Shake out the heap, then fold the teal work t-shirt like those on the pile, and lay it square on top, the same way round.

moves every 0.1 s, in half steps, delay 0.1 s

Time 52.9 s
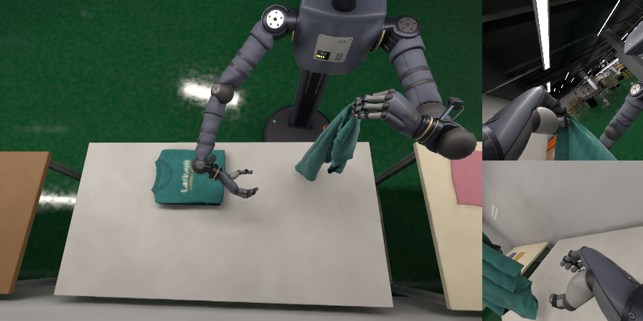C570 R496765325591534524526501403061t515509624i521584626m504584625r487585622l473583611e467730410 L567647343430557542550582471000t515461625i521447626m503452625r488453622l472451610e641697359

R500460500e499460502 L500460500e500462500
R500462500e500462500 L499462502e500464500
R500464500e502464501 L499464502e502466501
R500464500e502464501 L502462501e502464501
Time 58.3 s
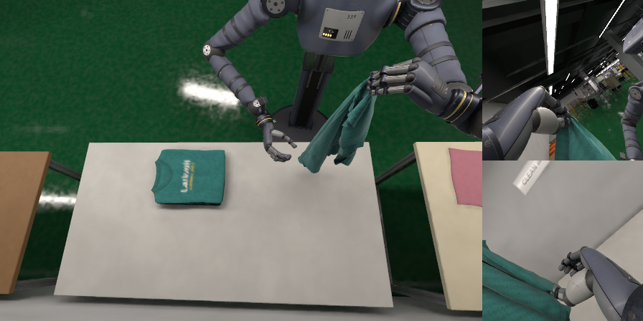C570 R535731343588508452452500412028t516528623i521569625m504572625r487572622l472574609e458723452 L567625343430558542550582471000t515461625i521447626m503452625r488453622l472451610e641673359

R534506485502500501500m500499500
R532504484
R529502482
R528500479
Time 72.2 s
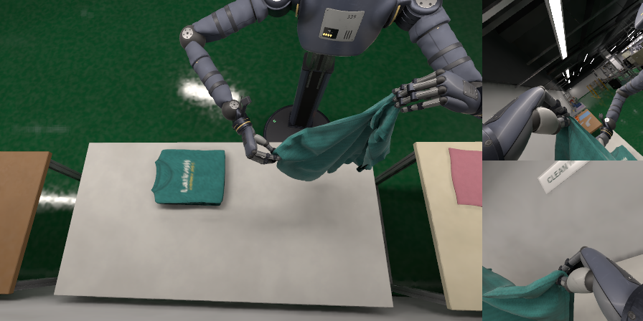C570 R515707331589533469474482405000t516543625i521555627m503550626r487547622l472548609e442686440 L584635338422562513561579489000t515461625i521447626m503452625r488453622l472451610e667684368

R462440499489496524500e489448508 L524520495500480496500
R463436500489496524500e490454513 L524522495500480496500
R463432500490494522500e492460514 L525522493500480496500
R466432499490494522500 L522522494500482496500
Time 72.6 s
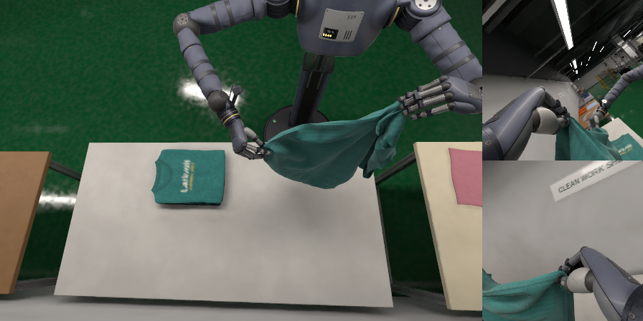C570 R506692331582548469482470406000t516543625i521555627m503550626r487547622l472548609e440675442 L590640336424565501565576500000t515461625i521448626m503452625r488453622l472451610e675687373

R468432500489494524500 L520524493500482496500
R468428500489496524500 L520524493500480496500
R471426502490496522500 L520526493500480496500e540500531
R476424502490496522500 L517526494500480496500
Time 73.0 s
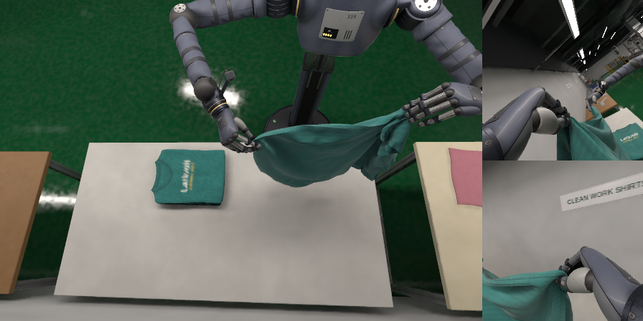C570 R499679331575558468491461408000t516543625i521555627m503550626r487547622l472548609e440669443 L594645334426567491566574509000t515461625i521448626m503452625r488453622l472451610e683688380

R476422502489494524500 L517526494500480496500
R478420502487494523500 L516528493500480496500
R480422503488496521500 L514528492500482496500
R487436502492496518500e503474495 L510522494500484496500
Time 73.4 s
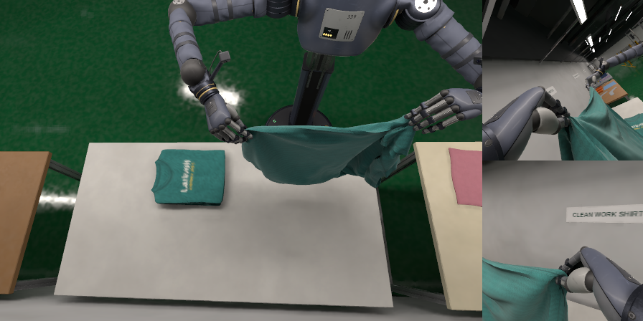C570 R493661331565568465503452412000t516543625i521555627m503550626r487547622l472548609e440665442 L598652332431569479567572520000t515461625i521448626m503452625r488453622l472451610e690688386

R492452502495498513500 L508516498500488496500
R496474503496498507500 L505508498
hold
hold
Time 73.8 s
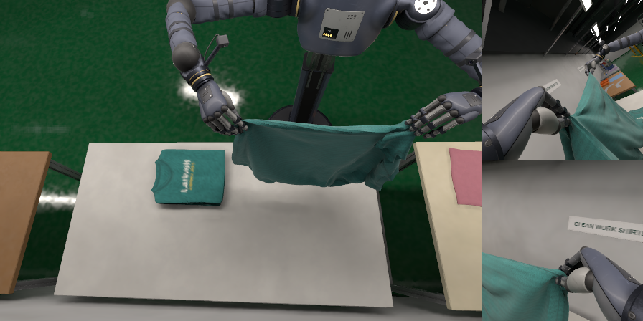C570 R492654332560571464507450414000t516543625i521555627m503550626r487547622l472548609e441662441 L599655331434571476567571524000t515461625i521448626m503452625r488453622l472451610e692688388

hold
hold
hold
hold
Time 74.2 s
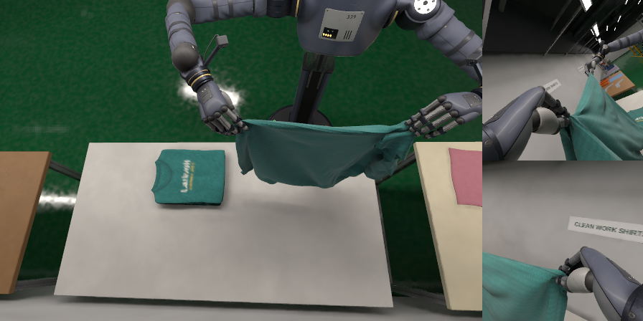C570 R492655331561571464507450414000t516543625i521555627m503550626r487547622l472548609e441662441 L599655331434571476567571523000t515461625i521448626m503452625r488453622l472451610e692688388

hold
hold
hold
hold
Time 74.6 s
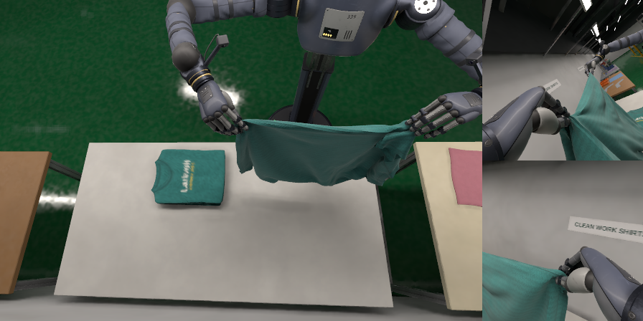C570 R492655331561571464507450414000t516543625i521555627m503550626r487547622l472548609e441662441 L599655331434571476567571523000t515461625i521448626m503452625r488453622l472451610e692688388

hold
hold
hold
hold
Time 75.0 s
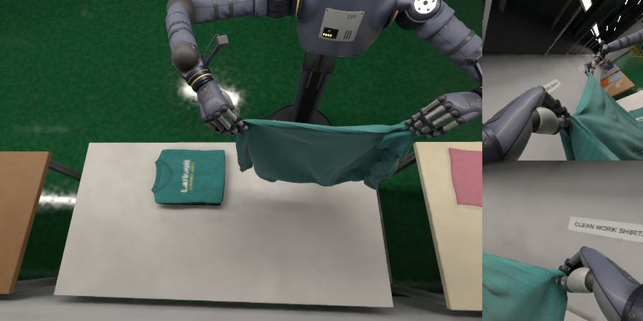C570 R492655331561571464507450414000t516543625i521555627m503550626r487547622l472548609e441662441 L599655331434571476567571523000t515461625i521448626m503452625r488453622l472451610e692688388

hold
hold
hold
hold
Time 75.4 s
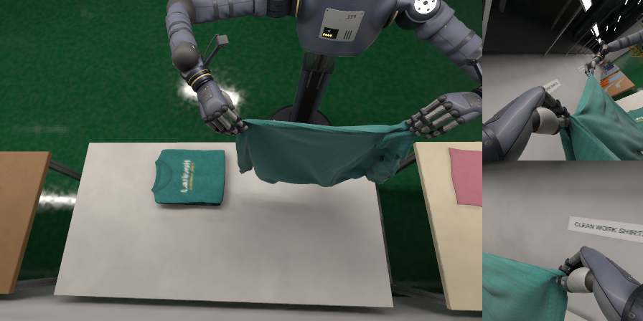C570 R492655331561571464507450414000t516543625i521555627m503550626r487547622l472548609e441662441 L599655331434571476567571523000t515461625i521448626m503452625r488453622l472451610e692688388

hold
hold
hold
hold
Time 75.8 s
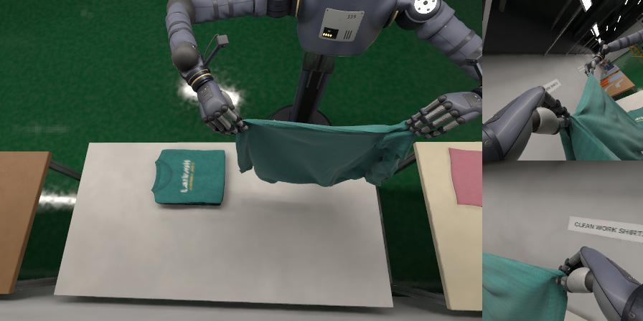C570 R492655331561571464507450414000t516543625i521555627m503550626r487547622l472548609e441662441 L599655331434571476567571523000t515461625i521448626m503452625r488453622l472451610e692688388

hold
hold
hold
hold
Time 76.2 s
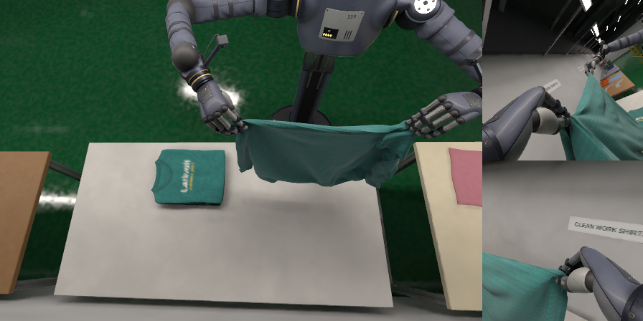C570 R492655331561571464507450414000t516543625i521555627m503550626r487547622l472548609e441662441 L599655331434571476567571523000t515461625i521448626m503452625r488453622l472451610e692688388

hold
hold
hold
hold
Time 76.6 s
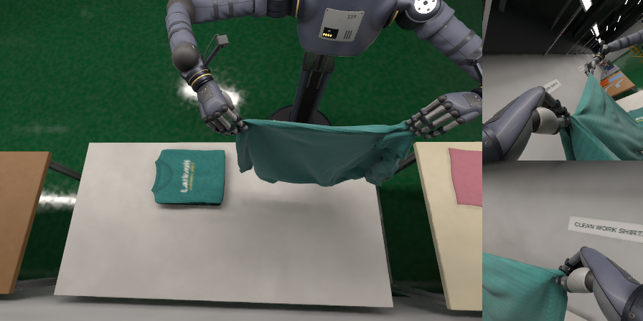C570 R492655331561571464507450414000t516543625i521555627m503550626r487547622l472548609e441662441 L599655331434571476567571523000t515461625i521448626m503452625r488453622l472451610e692688388

R500500500 L500500500502492501500
R499500497497502501500 L498502499502484501500
R500500496496502503500 L498502499502476501500
R502500497496502503500 L498500499503470502500
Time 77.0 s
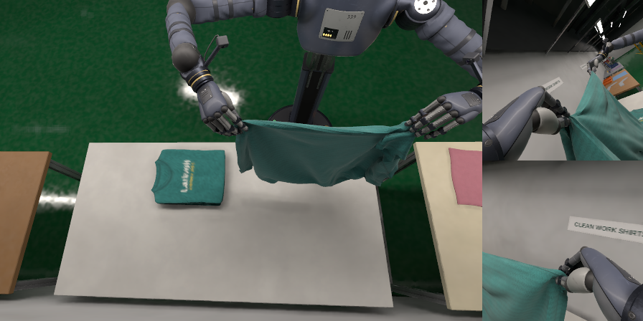C570 R492655330560571462507449414000t516543625i521555627m503550626r487547622l472548609e441662441 L599655330436571470563571532000t515461625i521448626m503452625r488453622l472451610e694686391

R500502496495504504500 L498500499503466502500
R500502496495504504500 L497502498503466502500
R500502496494502503500 L497502496503466502500
R500502496494502503500 L496502495503466502500
